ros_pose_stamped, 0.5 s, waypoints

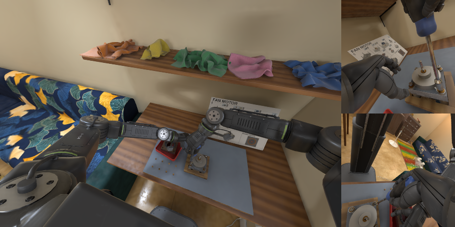R 400 2 248, 0 -6 -100, -74 67 -4, 21, tips 13 21 105, 20 54 106, 5 55 105, -9 36 47, -18 35 43. L 478 30 138, -4 -46 -89, -63 70 -33, 49, tips 13 -8 104, 20 -70 106, 5 -70 105, -8 -34 55, -18 -33 50. Base. Camera 131 27 751, 66 23 -71, 33 -94 0
right_pose: {position: {x: 0.3998, y: 0.0024, z: 0.2484}, orientation: {x: 0.406, y: -0.913, z: 0.029, w: 0.012}}
right_gripper: {position: 0.0213}
right_thumb: {thumb_x: 0.0127, thumb_y: 0.0206, thumb_z: 0.1046}
right_index: {index_x: 0.0203, index_y: 0.0537, index_z: 0.1056}
right_middle: {middle_x: 0.0050, middle_y: 0.0552, middle_z: 0.1052}
right_ring: {ring_x: -0.0085, ring_y: 0.0359, ring_z: 0.0471}
right_little: {little_x: -0.0181, little_y: 0.0346, little_z: 0.0430}
left_pose: {position: {x: 0.4781, y: 0.0296, z: 0.1385}, orientation: {x: 0.320, y: -0.918, z: 0.216, w: 0.096}}
left_gripper: {position: 0.0489}
left_thumb: {thumb_x: 0.0126, thumb_y: -0.0085, thumb_z: 0.1045}
left_index: {index_x: 0.0197, index_y: -0.0699, index_z: 0.1056}
left_middle: {middle_x: 0.0054, middle_y: -0.0701, middle_z: 0.1054}
left_ring: {ring_x: -0.0081, ring_y: -0.0339, ring_z: 0.0555}
left_little: {little_x: -0.0180, little_y: -0.0326, little_z: 0.0500}
base: {forward: 0.0000, left: 0.0000, turn_left: 0.000}

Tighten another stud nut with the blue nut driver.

right_pose: {position: {x: 0.4006, y: 0.0022, z: 0.2419}, orientation: {x: 0.374, y: -0.927, z: 0.029, w: 0.014}}
right_gripper: {position: 0.0061}
right_thumb: {thumb_x: 0.0137, thumb_y: 0.0305, thumb_z: 0.1026}
right_index: {index_x: 0.0198, index_y: 0.0464, index_z: 0.1037}
right_middle: {middle_x: 0.0042, middle_y: 0.0508, middle_z: 0.1033}
right_ring: {ring_x: -0.0085, ring_y: 0.0357, ring_z: 0.0471}
right_little: {little_x: -0.0178, little_y: 0.0346, little_z: 0.0430}
left_pose: {position: {x: 0.4783, y: 0.0297, z: 0.1382}, orientation: {x: 0.319, y: -0.918, z: 0.216, w: 0.096}}
left_gripper: {position: 0.0496}
left_index: {index_x: 0.0197, index_y: -0.0700, index_z: 0.1056}
left_middle: {middle_x: 0.0054, middle_y: -0.0702, middle_z: 0.1054}
left_ring: {ring_x: -0.0081, ring_y: -0.0338, ring_z: 0.0552}
left_little: {little_x: -0.0179, little_y: -0.0326, little_z: 0.0501}
